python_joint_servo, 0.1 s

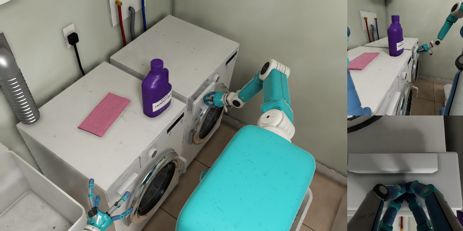R joints 52 81 -117 80 -74 -34 139, 456 -613 798, 83 -1 -55, 40 70 59, 0, tips 0 -6 123, 8 0 124, 0 6 123, -8 0 123. L joints 10 57 -26 117 -36 35 -133, 388 164 1025, 26 -96 3, -69 -17 71, 126, tips 0 89 113, 89 0 112, 0 -89 112, -90 0 112. Torso joints 479. Camera -22 452 1983, 35 -55 -76, -82 -57 4
right.servo_j([0.900, 1.413, -2.037, 1.388, -1.288, -0.585, 2.430])
right.gripper.move(0.000)
right.move_thumb(0.000, -0.006, 0.123)
right.move_index(0.008, 0.000, 0.124)
right.move_middle(0.000, 0.006, 0.123)
right.move_ring(-0.008, 0.000, 0.123)
left.servo_j([0.179, 0.997, -0.454, 2.043, -0.623, 0.615, -2.327])
left.gripper.move(0.126)
left.move_thumb(0.000, 0.089, 0.113)
left.move_index(0.089, 0.000, 0.112)
left.move_middle(0.000, -0.089, 0.112)
left.move_ring(-0.090, 0.000, 0.112)
torso.move(0.479)

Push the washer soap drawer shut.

right.servo_j([0.914, 1.365, -2.015, 1.309, -1.310, -0.537, 2.478])
right.move_thumb(0.000, -0.003, 0.121)
right.move_index(0.002, 0.000, 0.120)
right.move_middle(0.000, 0.000, 0.120)
right.move_ring(-0.003, 0.000, 0.120)
left.servo_j([0.179, 0.996, -0.454, 2.042, -0.623, 0.615, -2.326])
left.move_index(0.089, 0.000, 0.113)
left.move_ring(-0.089, 0.000, 0.112)
